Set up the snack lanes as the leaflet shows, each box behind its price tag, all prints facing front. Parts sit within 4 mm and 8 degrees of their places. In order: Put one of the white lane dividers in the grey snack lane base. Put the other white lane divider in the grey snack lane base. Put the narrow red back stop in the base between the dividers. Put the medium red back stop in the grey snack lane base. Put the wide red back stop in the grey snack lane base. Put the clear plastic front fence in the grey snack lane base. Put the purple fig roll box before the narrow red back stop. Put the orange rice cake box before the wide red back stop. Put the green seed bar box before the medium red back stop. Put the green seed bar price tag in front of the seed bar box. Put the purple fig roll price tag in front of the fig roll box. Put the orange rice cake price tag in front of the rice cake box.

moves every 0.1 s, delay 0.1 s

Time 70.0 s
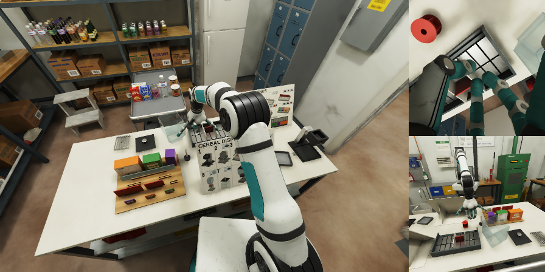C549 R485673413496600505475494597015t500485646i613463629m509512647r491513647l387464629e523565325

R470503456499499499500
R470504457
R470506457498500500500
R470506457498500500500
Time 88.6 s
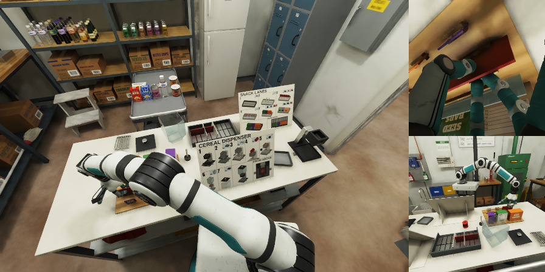C549 R399696334513599504471500596015t500484647i613463629m509512647r491513646l387464629e474586295

Rt500505500
Rt500505500m496496500r503496500
Rt500505500m496495500r503496500
Rt500505500m495494502r503496500
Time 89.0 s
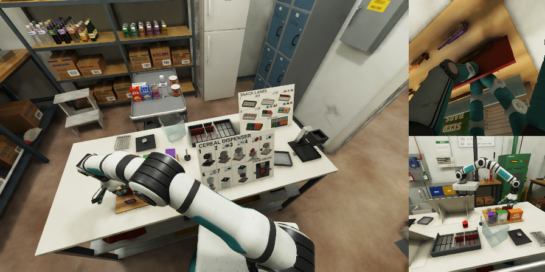C549 R399696334513599504471500596006t500490647i613463629m507509648r493509647l387464629e474586295

Rt500500499m497497501r504495501
Rt500505497m495494495r504496498
Rt500512492i496501504m491489489r507491492l503501503
Rt500520488i494502505m488485485r511487487l505502504
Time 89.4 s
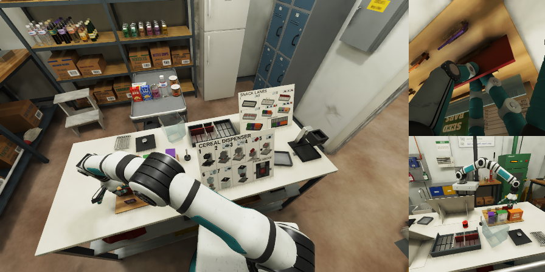C549 R399696333513599504471500596003t500491647i612463629m506507649r493507648l388464629e474586295

Rt500520487i494502505m487483485r512486487l506502505
Ri494502505l506502505
Ri494502505l506502505
Ri494502505l506502504
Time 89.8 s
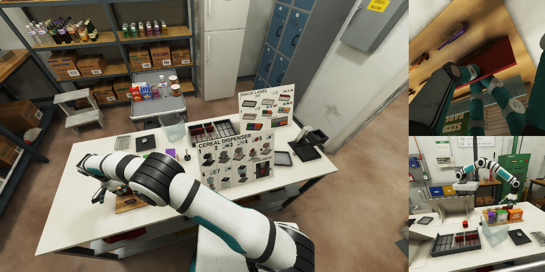C549 R399696333513599504471500596001t500493646i605466636m505507648r494507647l395466635e474586295

Ri494502504l506502504
R501498499i494502504l507502504
R501494499i495502503l506502504
R501489499i494502503l506502503
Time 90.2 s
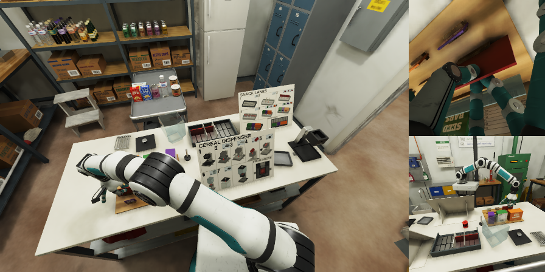C549 R399696333513599504471500596001t500493646i599468640m505507648r494507647l401468639e474586294

R501481500l505501503
R503473502i495501502l505501503
R507465508i495502502
R513461516502500500500l504502502
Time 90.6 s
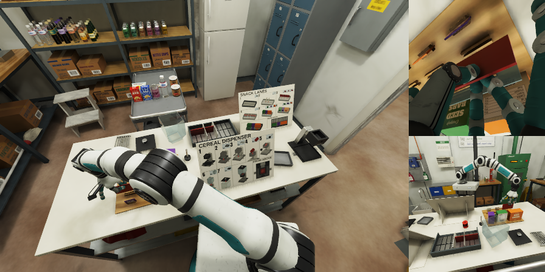C549 R400687334513599505471499596001t500493646i592470643m505507648r494507647l407470643e476582294

R521464526504500501500
R527470533504500501500
R532478537504501501500
R534484539505501501500
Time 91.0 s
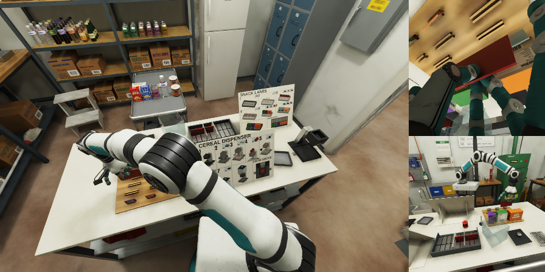C549 R409673347511599509471494596001t500493646i589471645m505507648r494507647l410471645e484572296

R537488538505500500500
R538490537505500500500
R538493537505500501500
R539494537505500501500
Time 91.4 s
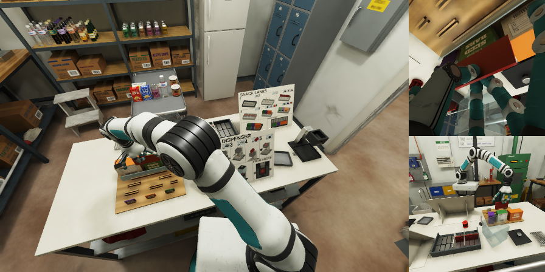C549 R427668367510598517472486595001t500493646i589471645m505507648r494507647l411471645e495563301

R540495536505500501500
R541497535504500501500
R542498534504500501500
R542498534505500500500
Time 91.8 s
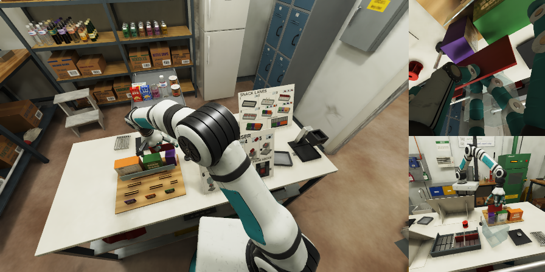C549 R442667381508597522472481594001t500493646i589471645m505507648r494507647l411471645e502559305

R542498533505501500500
R543499533505501501500
R543500533505500501500
R544500531504500501500
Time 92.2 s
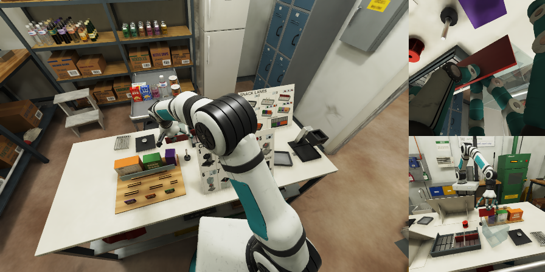C549 R460667397507596529473474593001t500493646i589471645m505507648r494507647l411471645e510557309

R545501530504500501500
R545501530505500500500
R545501530505500500500
R546502529505500501500
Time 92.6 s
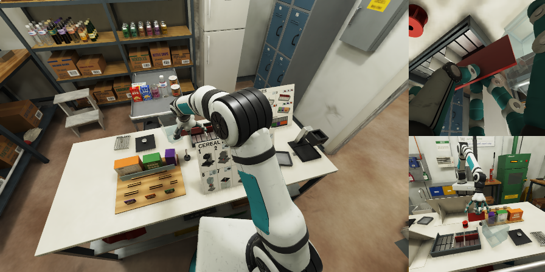C549 R479668411506594535473468591001t500493646i589471645m505507648r494507647l411471645e518556313

R547503528505500501500
R547503527505501501500
R547504526505501501500
R547505526505500501500
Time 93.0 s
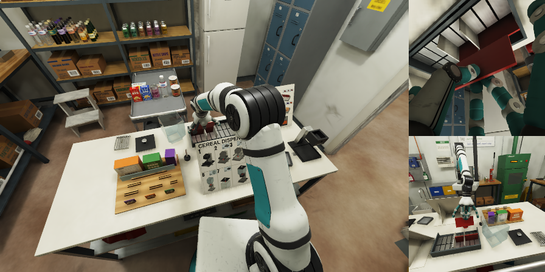C549 R499670424505591541474462589001t500493646i589471645m505507648r494507647l411471645e526557318

R548506524505500501500m486484486r512486488
R548507523506500501500
R546509520506500501500
R542511517505500501500
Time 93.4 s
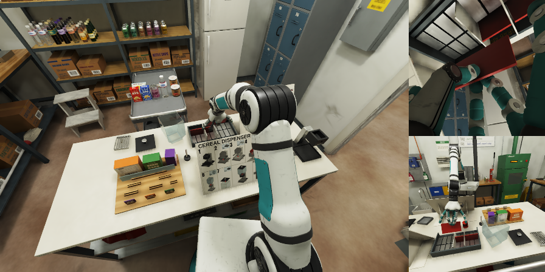C549 R519673436503588547474455585001t500493646i589471645m505507648r494507647l411471645e534559323

R533515512505501501500
R523516507504501500500
R512513502502500500500
R504508500
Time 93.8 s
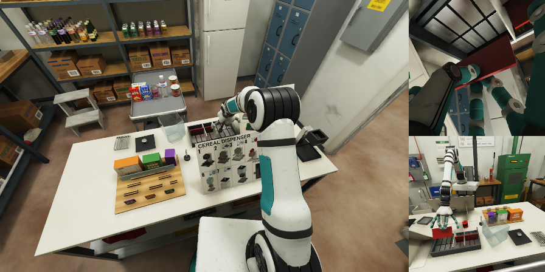C549 R532681441502585552475450583001t500493646i589471645m505507648r494507647l411471645e540564328

R501504499
R501501499
hold
hold
R501502499499500499500
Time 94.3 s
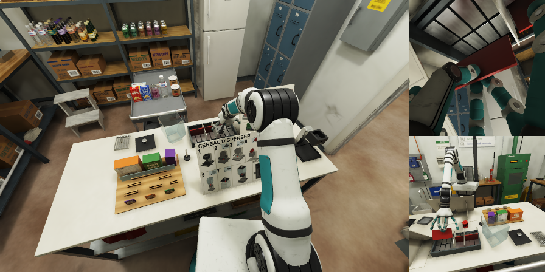C549 R532682441502585553475450583001t500493646i589471645m505507648r494507647l411471645e540565329

R500505499499499497500
R499508499
R499508498
R498507497
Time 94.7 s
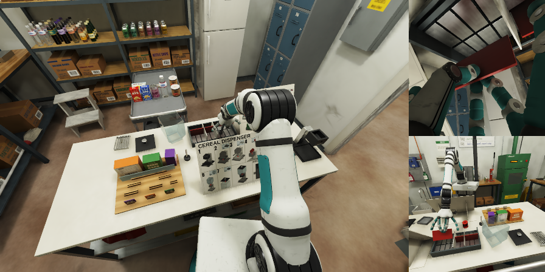C549 R532685441504586552473451583001t500493646i589471645m505507648r494507647l411471645e540567331

R497504497
R497502498500500501500
R498501499
R500504499499500502500
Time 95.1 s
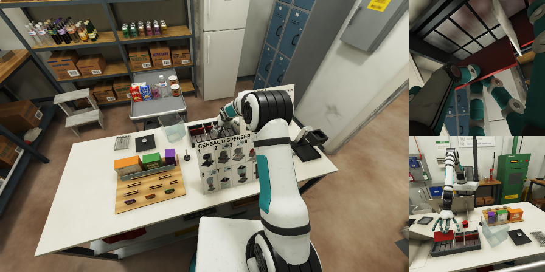C549 R530688441503586552473451583001t500493646i589471645m505507648r494507647l411471645e539568331

R501508499
R502511499
R501512499500500501500
R501507499
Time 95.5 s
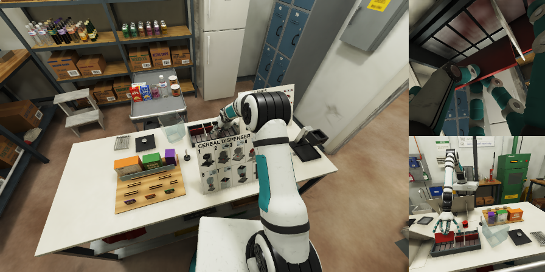C549 R530692441502586551474452584001t500493646i589471645m505507648r494507647l411471645e539571333

hold
hold
R501501499503501500500
R501504499504501500500
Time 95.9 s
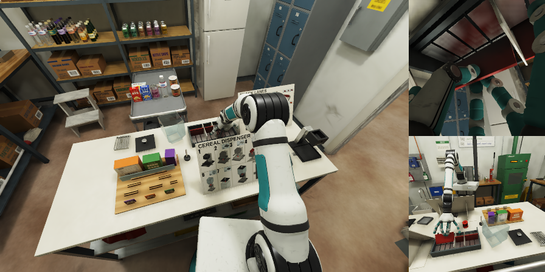C549 R530693441501586551475451584001t500493646i589471645m505507648r494507647l411471645e539571334

R500505498503500501500
R500504499
R501503500501498500500
R502502500502497500500r513487488
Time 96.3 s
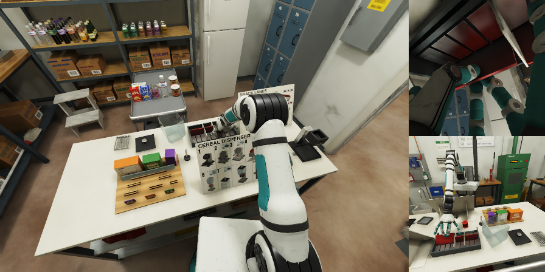C549 R530696441501584554476448582001t500493646i589471645m505507648r494507647l411471645e539572334

R501500501502501501500
R498500501500506500500
R499500502498504499500
R501499503497498499500
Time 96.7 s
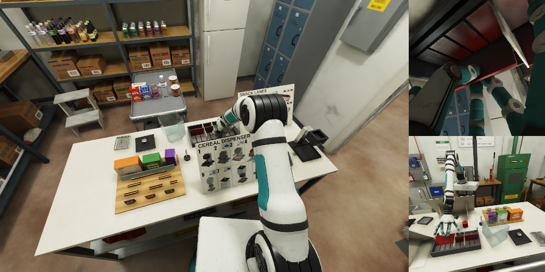C549 R530697442502583555477447581001t500493646i589471645m505507648r494508647l411471645e538573335

R502499503496495499500
R501499505492497498500
R498499507487502497500
R497500509483503496500
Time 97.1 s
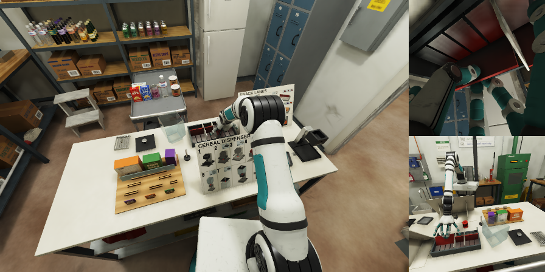C549 R530696444502587549473454584001t500494646i589471645m505508648r494508647l411471645e539575336

R497500510482501495500
R498501509483499495500
R498501508485499496500
R499500505488500497500
